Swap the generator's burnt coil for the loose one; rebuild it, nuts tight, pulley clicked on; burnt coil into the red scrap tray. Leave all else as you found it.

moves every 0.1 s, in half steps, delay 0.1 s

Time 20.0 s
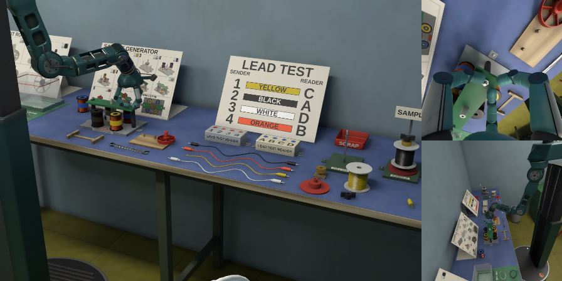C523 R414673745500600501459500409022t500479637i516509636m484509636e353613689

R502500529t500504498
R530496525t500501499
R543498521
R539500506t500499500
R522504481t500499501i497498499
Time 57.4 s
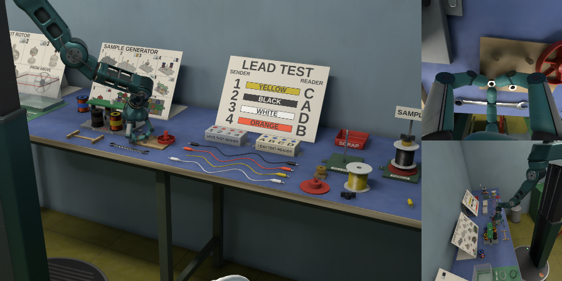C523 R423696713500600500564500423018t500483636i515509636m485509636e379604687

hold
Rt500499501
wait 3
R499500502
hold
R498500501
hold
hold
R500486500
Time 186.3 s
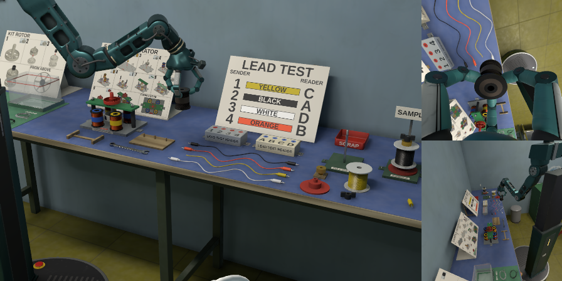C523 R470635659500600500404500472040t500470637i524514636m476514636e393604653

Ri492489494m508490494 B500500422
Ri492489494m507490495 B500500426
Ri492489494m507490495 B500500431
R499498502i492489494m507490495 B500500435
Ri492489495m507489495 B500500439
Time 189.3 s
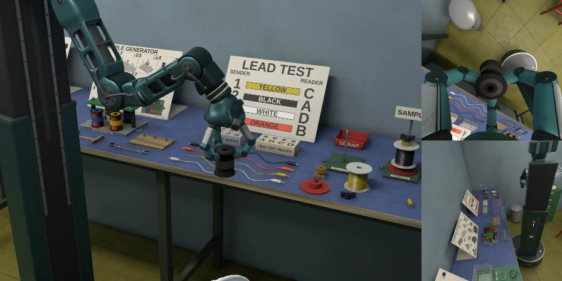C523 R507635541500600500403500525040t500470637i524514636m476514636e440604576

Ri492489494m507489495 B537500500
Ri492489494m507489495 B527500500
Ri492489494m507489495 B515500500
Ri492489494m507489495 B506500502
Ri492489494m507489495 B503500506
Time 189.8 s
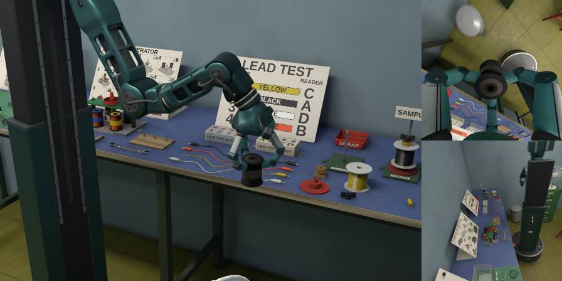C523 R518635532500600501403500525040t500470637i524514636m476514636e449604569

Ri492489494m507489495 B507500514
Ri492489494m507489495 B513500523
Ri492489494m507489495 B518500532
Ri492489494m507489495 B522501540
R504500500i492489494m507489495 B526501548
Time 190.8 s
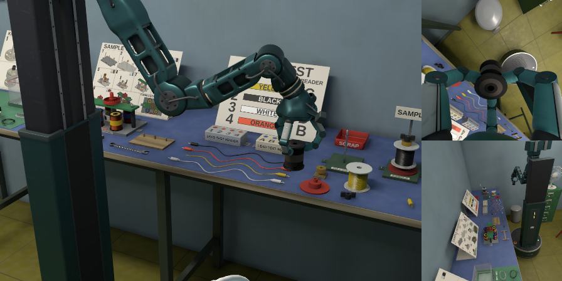C523 R552635558500600500400500497040t500470637i524514636m476514636e479604574

R503498501i492489494m507489495 B546503581
Ri492489494m507489495 B547504583
Ri492489494m507489495 B548504587
R499498504i492489494m507489495 B549504588
Ri492489494m507489495 B550504587
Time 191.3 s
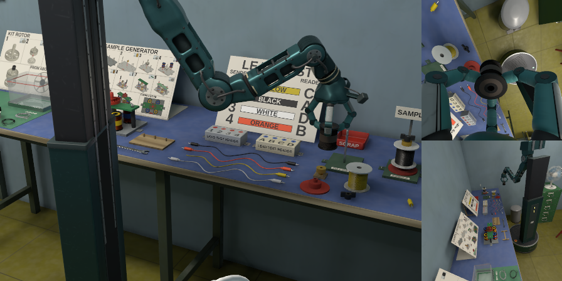C523 R579635593500600500405500468040t500470637i524514636m476514636e505604587

R500498502i492489494m507489495 B550504588
Ri492489494m507489495 B549504587
Ri492489494m507489495 B548504585
Ri492489494m507489495 B547504582
Ri492489494m507489495 B545504579
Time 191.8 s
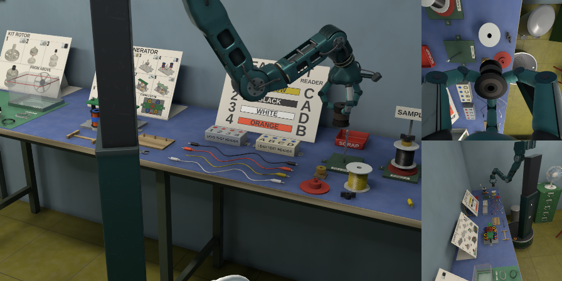C523 R596635637500600500420500440040t500470637i524514636m476514636e526604608

Ri492489494m507489495 B542504575
Ri492489494m507489495 B540503569
Ri492489494m507489495 B537503562
R499496497i492489494m507489495 B533503557
Ri492489494m507489495 B529502552
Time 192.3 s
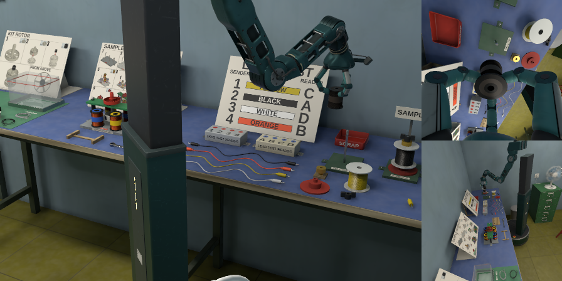C523 R598635676500600500438500422040t500470637i524514636m476514636e538604630

Ri492489494m507489495 B526502543
Ri492489494m507489495 B522502536
Ri492489494m507489495 B517501529
Ri492489494m507489495 B512501521
R498496496i492489494m507489495 B507501514
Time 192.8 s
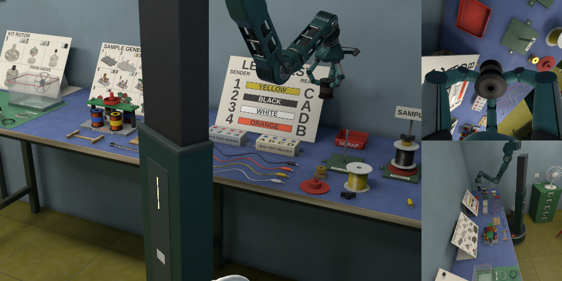C523 R596635697500600500449500414040t500470637i524514636m476514636e543604641

R499496494i492489494m507489495
Ri492489494m507489495
Ri492489494m507489495
Ri492489494m507489495
Ri492488494m507489495
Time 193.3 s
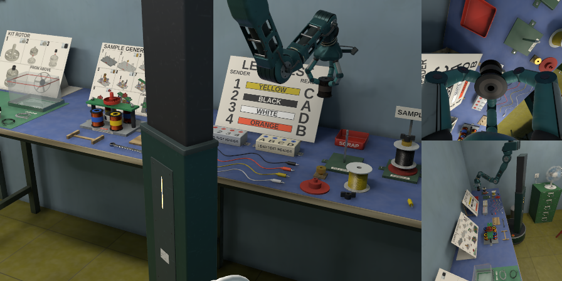C523 R595635698500600500451500413040t500470637i524514636m476514636e543604642

Ri492488493m507489494
Ri492488494m507489495
Ri492489494m507489495
Ri492489494m507489495
Ri492489494m507489495
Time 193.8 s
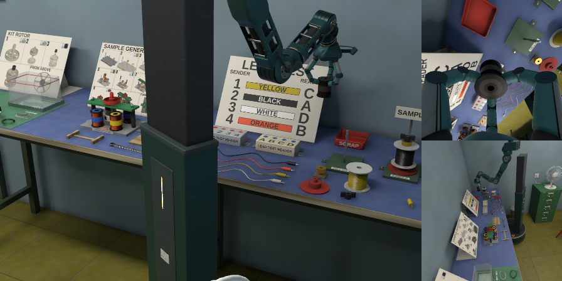C523 R595635699500600500451500413040t500470637i524514636m476514636e543604642

Ri492489494m507489495 B500500500
R515500504i492489494m507489495
R538502514500502500500i492489494m507489495
R566504524500504500500i492489494m507489495
R588506532500506500500i492489494m507489495
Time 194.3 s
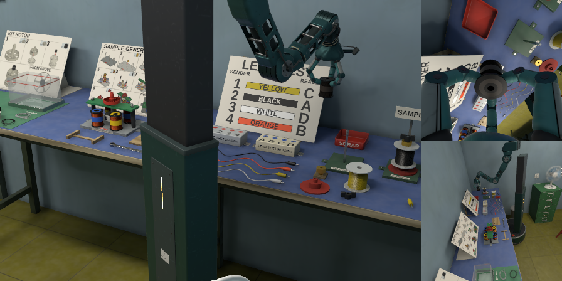C523 R600635701500600500450500413040t500470637i524514636m476514636e547601645

R598506535500506500500i492489494m507489495
R597504534501506498500i492489494m507489495
R581504528i492489494m507489495
R560502522501504498500i492489494m507489494
R535500514i492489494m507489494
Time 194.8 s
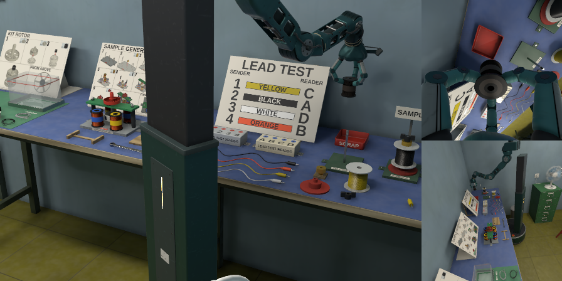C523 R623638709499600500446499416040t500470637i524514636m476514636e563585653

R516496506i492489494m507489495
Ri492489494m507489495
Ri492489494m507489495
Ri492489494m507489495
R498498499i492489494m507489495
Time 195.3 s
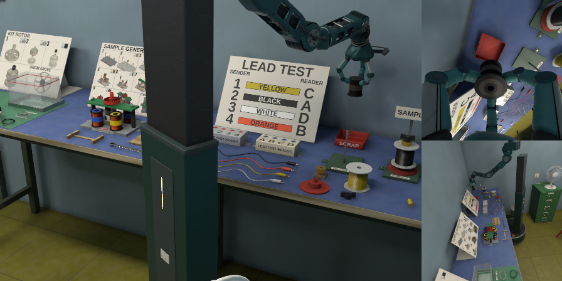C523 R626638710499600500445500416040t500470637i524514636m476514636e565583654

R498500499i492489494m507489495
R500506500i492489494m507489495e498510499
R500518500i492489494m507489495e500522500
R500532500i492489494m507489494e500536500
R500544500i492489494m507489494e498544499
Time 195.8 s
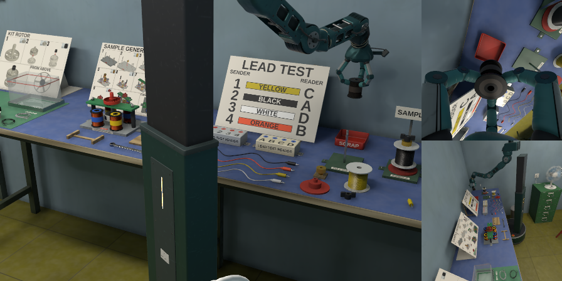C523 R626641710500600500446500416040t500470637i524514636m476514636e565587654

R500554500i492489494m507489495e498548499
R500554500t500510495i492489494m507489495e498548499
R500550500i492489494m507489495e498548499
R500544500i492489494m507489495e498548499
R498544499i492489494m507489495e498548499
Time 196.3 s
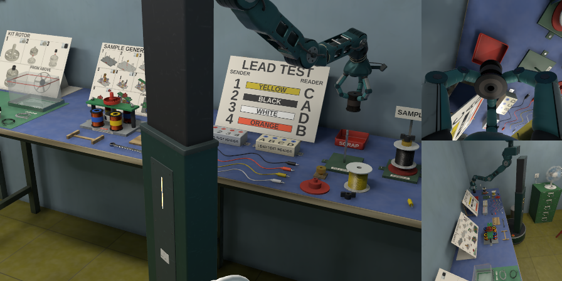C523 R626655710500600500445500416040t500470637i524514636m476514636e565599654

R498540499i492489494m507489495e498546499
R500542500i492489494m507489495e500544500
R500542500i492489494m507489495e500546500
R500544500i492489494m507489495e500548500
R500542500i492489494m507489495e498548499
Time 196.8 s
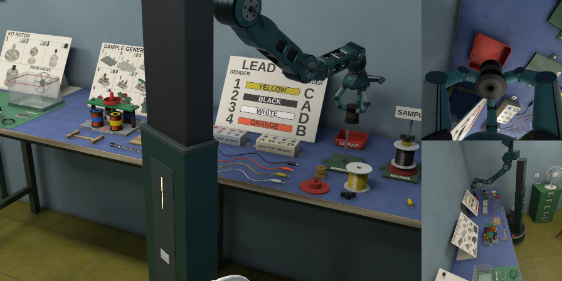C523 R626666710500600500446500416040t500470637i524514636m476514636e564611654

R500534500i492489494m507489495e500546500
R500520500i492489494m507489495e500534500
Ri492489494m507489495e498514499
Ri492489494m507489495
Ri492489494m507489494
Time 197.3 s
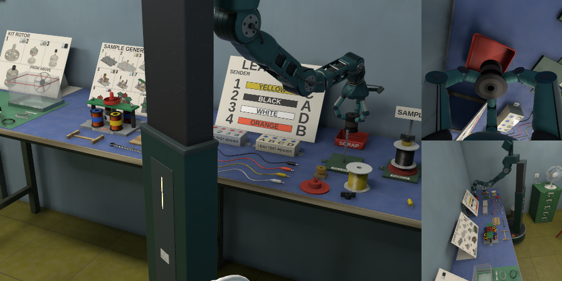C523 R626673710500600500445500416040t500470637i524514636m476514636e565618654

Ri492489494m507489494
Ri492489494m507489495
R498504499i492489494m507489495
R498520499i492489494m507489495
R497536500i492489494m507489495
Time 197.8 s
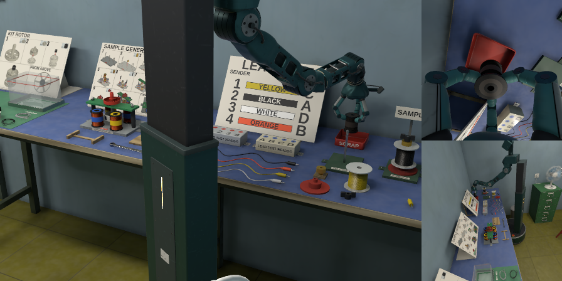C523 R626674710500600500445500416040t500470637i524514636m476514636e564618654

R497542500500500497500i492489494m507489495
R500540500i492489494m507489495
R500536500i492489494m507489494
R500526500i492489494m507489495
R498514499i492489494m507489495
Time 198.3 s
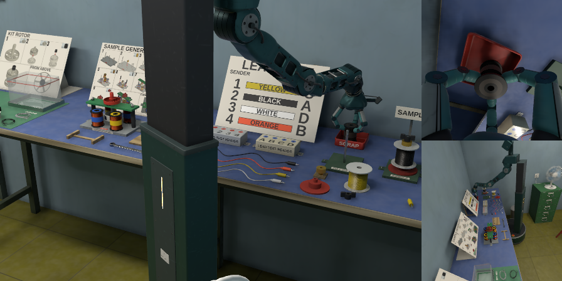C523 R626685710501600500446500416040t500470637i524514636m476514636e564618655

Ri492489494m507489495
Ri492489494m507489494
Ri492489494m507489494
R500498500t500507497i494493497m505494497
Rt500502499i498498499m501498499
Rt500499500i501500500m499500500
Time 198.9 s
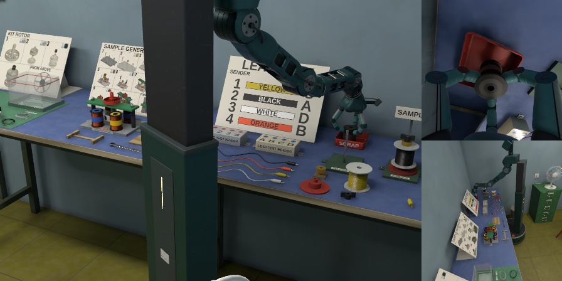C523 R626685710501600500445500416041t500470637i524514636m476514636e564618654

Rt500499500
Rt500498500i501501500m499501500
Rt500498500i502501500m498501500
Rt500495504i506504505m493504506
R500500500t500493508i509505510m490506510
Rt500497506i507504508m493504508
Ri502501503m498501503
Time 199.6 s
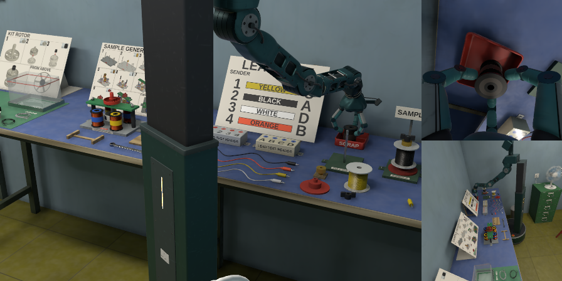C523 R626685710501600500445500416061t500461643i533519644m466520644e564618654

Rt500500501
Rt500501500
hold
Rt500500499
Rt500498501
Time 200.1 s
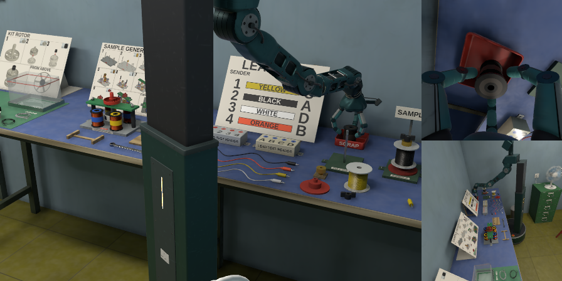C523 R626685710501600500445500416060t500463645i534520645m466520645e564618654

hold
Rt500499501
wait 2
R500486500
R500470500
R500458500
R497454497
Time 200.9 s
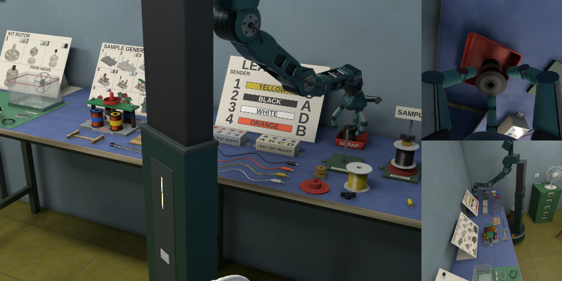C523 R626681710501600500445500416062t500461646i534520645m466520645e564619654

R486436488
R471418476
R455408460
R443410450
R443422450
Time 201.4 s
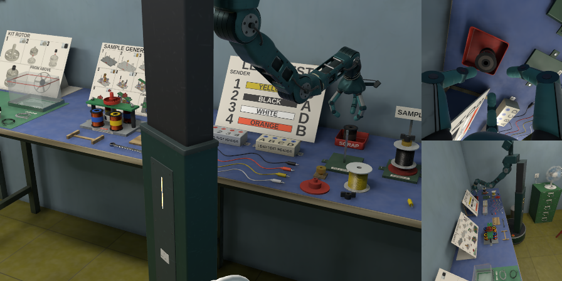C523 R619662704502600501445501416062t500461646i534520645m466520645e558626649

R449434458
R463452469
R475468480
R488484490
R495494496
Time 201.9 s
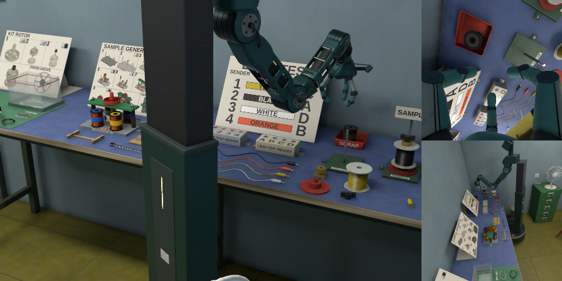C523 R609649696501600500445501416062t500461646i534520645m466520645e556629647

hold
R500500500
hold
hold
hold
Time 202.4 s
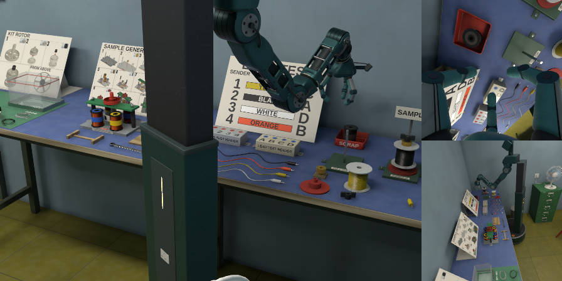C523 R608648695501600500445500416062t500461646i534520645m466520645e556629648

hold
hold
hold
hold
hold
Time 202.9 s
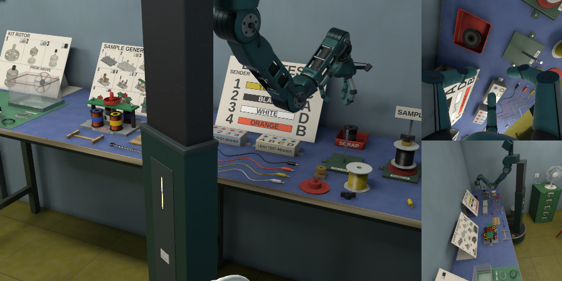C523 R608648695501600500445500416062t500461646i534520645m466520645e556629648

done
